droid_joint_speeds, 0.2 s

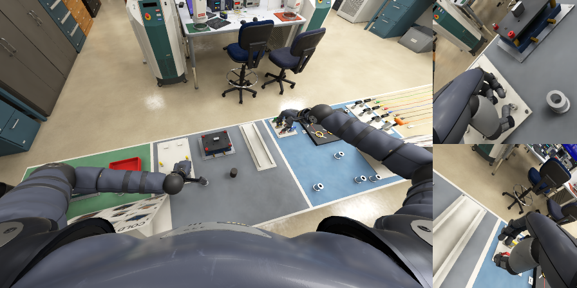R joints 46 61 -64 92 56 -42 21, 576 -337 152, 0 0 -100, 97 24 0, 25, tips 15 27 125, 24 67 126, 6 66 125, -10 40 66, -22 39 60. L joints 43 43 -103 117 -3 -73 100, 367 133 37, 0 0 -100, -100 1 0, 6, tips 18 -32 106, 18 -62 108, 6 -43 74, -10 -40 66, -21 -39 60. Torso joints 888. Base. Head 0 59. Camera 118 0 735, 52 0 -85, -1 -100 0

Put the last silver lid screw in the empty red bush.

[0.00, 0.00, 0.00, 0.00, 0.00, 0.00, 0.00, 0.74, 0.000, 0.000, 0.000, 0.000, 0.000, 0.000, 0.000, 0.000, 0.000, 0.000, 0.000, 0.000, 0.000, 0.000, 0.000, -0.08, -0.04, 0.00, -0.16, -0.08, 0.11, 0.04, 0.94, 0.000, 0.000, 0.000, 0.000, 0.000, 0.000, 0.000, 0.000, 0.000, 0.000, 0.000, 0.000, 0.000, 0.000, 0.000, 0.000, 0.000, 0.000, 0.00, 0.00, 0.00]
